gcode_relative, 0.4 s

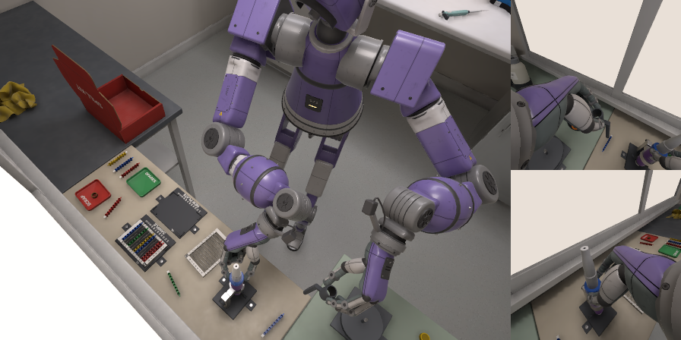R 574 23 965, 60 20 -78, 31 -95 -1, 18, tips 13 24 124, 15 68 125, 7 45 62, -10 43 56. L 540 224 1079, 36 -55 -75, -84 -54 -1, 20, tips 15 -29 125, 21 -65 125, 4 -64 126, -12 -60 122. Base. Camera 751 128 1737, -51 -22 -83, -45 89 4

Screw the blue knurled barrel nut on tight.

T1 G91 G1 X-0.1 Y0.7 Z0.4 A-0.1 B0.1 C-14.6 S4.4
T1 M100 (thumb) -2.8 -13.7 3.2
T1 M100 (index) -1.7 16.8 5.0
T2 G91 G1 X0.0 Y0.0 Z0.0 A0.0 B0.0 C0.0 S5.1
